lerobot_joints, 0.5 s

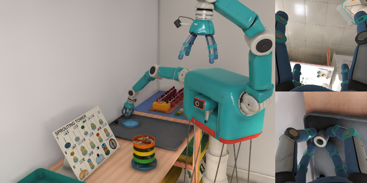R joints 26 88 -91 51 148 -25 -142, 241 -832 21, 20 -26 -94, 12 96 -24, 26, tips 0 -20 123, 20 0 123, 0 20 123, -20 0 123. L joints 161 52 -147 49 -28 115 -82, 394 335 715, 9 0 -100, 0 -100 0, 126, tips 0 73 123, 73 0 123, 0 -73 123, -73 0 123. Torso joints 523. Base. Camera 974 1163 916, -37 -88 -31, -92 39 -2
{"right_j1.pos": 25.9, "right_j2.pos": 87.7, "right_j3.pos": -90.8, "right_j4.pos": 50.9, "right_j5.pos": 148.1, "right_j6.pos": -25.0, "right_j7.pos": -142.4, "right_grip.pos": 21, "right_thumb_x.pos": 0.0, "right_thumb_y.pos": -19.6, "right_thumb_z.pos": 122.9, "right_index_x.pos": 20.4, "right_index_y.pos": 0.0, "right_index_z.pos": 122.9, "right_middle_x.pos": 0.0, "right_middle_y.pos": 20.0, "right_middle_z.pos": 122.9, "right_ring_x.pos": -19.6, "right_ring_y.pos": 0.0, "right_ring_z.pos": 123.0, "left_j1.pos": 161.4, "left_j2.pos": 51.6, "left_j3.pos": -147.5, "left_j4.pos": 49.0, "left_j5.pos": -27.9, "left_j6.pos": 115.3, "left_j7.pos": -82.3, "left_grip.pos": 100, "left_thumb_x.pos": 0.0, "left_thumb_y.pos": 72.7, "left_thumb_z.pos": 123.1, "left_index_x.pos": 72.8, "left_index_y.pos": 0.0, "left_index_z.pos": 123.1, "left_middle_x.pos": 0.0, "left_middle_y.pos": -72.8, "left_middle_z.pos": 123.1, "left_ring_x.pos": -72.8, "left_ring_y.pos": 0.0, "left_ring_z.pos": 123.1, "t1.pos": 523.2, "forward.pos": 0.0, "left.pos": 0.0, "turn_left.pos": 0.0}

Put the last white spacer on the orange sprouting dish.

{"right_j1.pos": 25.8, "right_j2.pos": 87.6, "right_j3.pos": -90.8, "right_j4.pos": 50.8, "right_j5.pos": 148.1, "right_j6.pos": -25.0, "right_j7.pos": -142.4, "right_grip.pos": 3, "right_thumb_x.pos": 0.0, "right_thumb_y.pos": -15.0, "right_thumb_z.pos": 122.2, "right_index_x.pos": 15.0, "right_index_y.pos": 0.0, "right_index_z.pos": 122.3, "right_middle_x.pos": 0.0, "right_middle_y.pos": 14.8, "right_middle_z.pos": 122.3, "right_ring_x.pos": -13.8, "right_ring_y.pos": 0.0, "right_ring_z.pos": 122.3, "left_j1.pos": 161.4, "left_j2.pos": 51.6, "left_j3.pos": -147.5, "left_j4.pos": 48.9, "left_j5.pos": -27.9, "left_j6.pos": 115.3, "left_j7.pos": -82.3, "left_grip.pos": 100, "left_thumb_x.pos": 0.0, "left_thumb_y.pos": 72.7, "left_thumb_z.pos": 123.1, "left_index_x.pos": 72.8, "left_index_y.pos": 0.0, "left_index_z.pos": 123.1, "left_middle_x.pos": 0.0, "left_middle_y.pos": -72.8, "left_middle_z.pos": 123.1, "left_ring_x.pos": -72.8, "left_ring_y.pos": 0.0, "left_ring_z.pos": 123.1, "t1.pos": 523.2, "forward.pos": 0.2, "left.pos": 0.0, "turn_left.pos": 0.0}
